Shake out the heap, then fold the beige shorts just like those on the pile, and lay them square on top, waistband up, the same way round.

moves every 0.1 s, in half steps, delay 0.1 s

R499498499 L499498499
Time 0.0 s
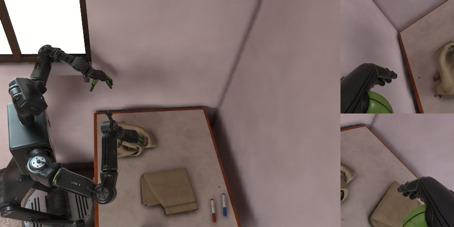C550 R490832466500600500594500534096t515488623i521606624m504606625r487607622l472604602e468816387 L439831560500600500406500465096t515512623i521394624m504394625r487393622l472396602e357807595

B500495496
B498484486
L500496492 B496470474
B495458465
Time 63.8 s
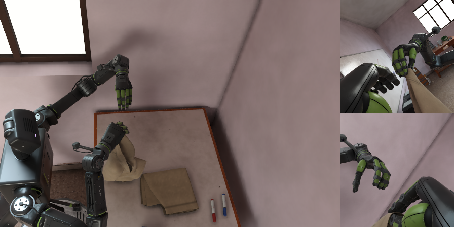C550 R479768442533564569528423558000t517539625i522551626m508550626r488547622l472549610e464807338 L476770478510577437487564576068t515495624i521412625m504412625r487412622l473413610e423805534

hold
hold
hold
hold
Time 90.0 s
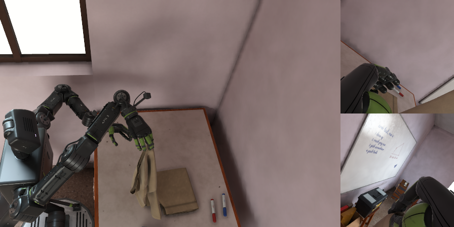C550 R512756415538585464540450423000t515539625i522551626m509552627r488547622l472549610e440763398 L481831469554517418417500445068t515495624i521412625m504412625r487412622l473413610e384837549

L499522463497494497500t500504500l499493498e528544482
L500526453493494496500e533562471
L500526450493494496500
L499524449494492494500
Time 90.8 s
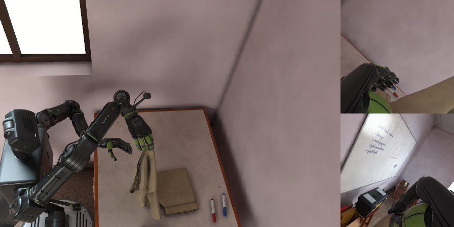C550 R512756415538585464540450423000t515539625i522551626m509552627r488547622l472549610e440763398 L482840451562506422422500438078t515500624i521407625m504407625r487406622l472405607e396861535

L496504435493486496500
L493498435500482500500
L490494435503478503500e546548397
L487488438504476504500e546536392
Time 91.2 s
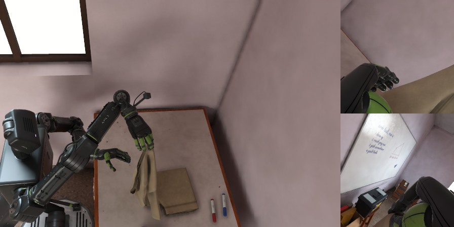C550 R511756415538585464540450423000t515539625i522551626m509552627r488547622l472549610e440763398 L481842438571502429429500429078t515500624i521407625m504407625r487406622l472405607e403876515

L487486441504478504500e542528390
L489484445504480504500e535518395
L488482447504480504500e532508397
L488478449503480503500e528498405
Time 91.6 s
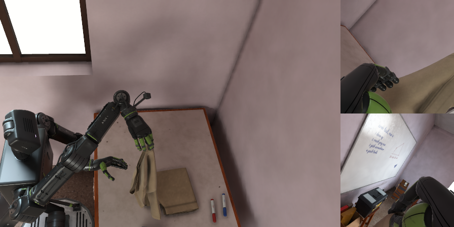C550 R511756415538585464540450423000t515539625i522551626m509552627r488547622l472549610e440763399 L479839426581506442442500418078t515500624i521407625m504407625r487406622l472405607e412883491

L488480455503484503500e522494416
L492486473500490503500e513494452
Le505498483
L497498500
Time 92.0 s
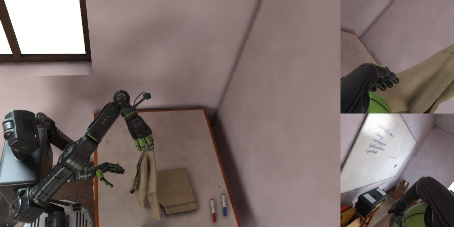C550 R512756414538585464540450423000t515539625i522551626m509552627r488547622l472549610e440763399 L477836417588509453453500412078t515500624i521407625m504407625r487406622l472405607e416882474

hold
hold
hold
L499498499
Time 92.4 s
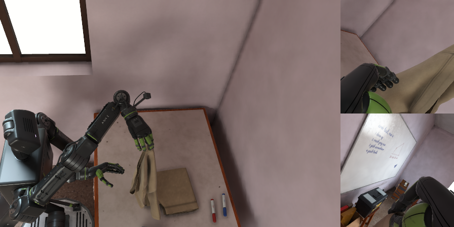C550 R511756415538585464540450423000t515539625i522551626m509552627r488547622l472549610e440763399 L477836418588509453453500412078t515500624i521407625m504407625r487406622l472405607e416882474

hold
hold
hold
hold
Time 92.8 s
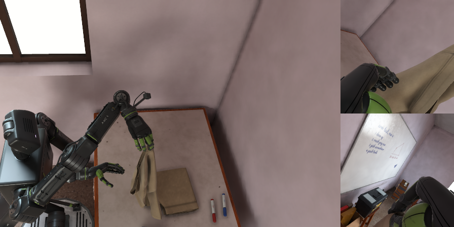C550 R511756414538585464540450423000t515539625i522551626m509552627r488547622l472549610e440763399 L477836418588509453453500412078t515500624i521407625m504407625r487406622l472405607e416882474

hold
hold
hold
hold
hold
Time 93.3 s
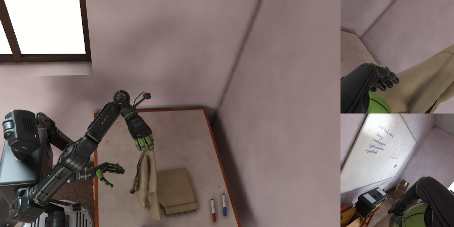C550 R511756414538585464540450423000t515539625i522551626m509552627r488547622l472549610e440763399 L477836418588509453453500412078t515500624i521407625m504407625r487406622l472405607e416882474

hold
hold
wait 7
L505504486506494497500t500492500i500507500m500507500r500506500l500510502e518488495
L514510471510486493500t500487500i500512500m500512500r500511500e535474487
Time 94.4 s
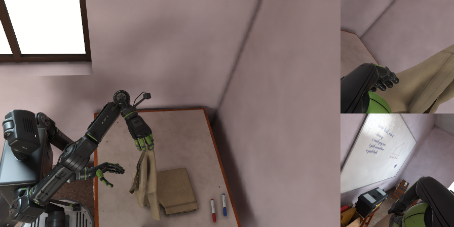C550 R511756414538585464540450423000t515539625i522551626m509552627r488547622l472549610e440763399 L477836418588509453453500412078t515500624i521407625m504407625r487406622l472405607e416882474

L519514466511480491500i500511500m500511500r500511500l500509501e541468478
L523514467513480493500t500491500i500504500m500502500l500502500e539466471
L526512467513478493500t500498500i500503500m500502500r500504500l500502500e539464468
L529512470514476491500t500490499i500506499m500504499e536462462
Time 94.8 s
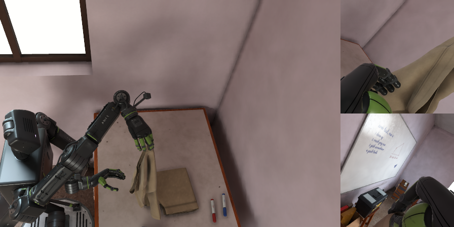C550 R512756414538585464540450423000t515539625i522550626m509552627r488547622l472549610e440763399 L482839412594507465465509407054t515487624i521418626m504418625r487417622l472416609e424876469

L532510472515476490500t500501500i500502500m500503500e525470457
L533508477514476491500e513478454
L534504479513480493500e509480459
L532500484510484493500i500499500e508480466
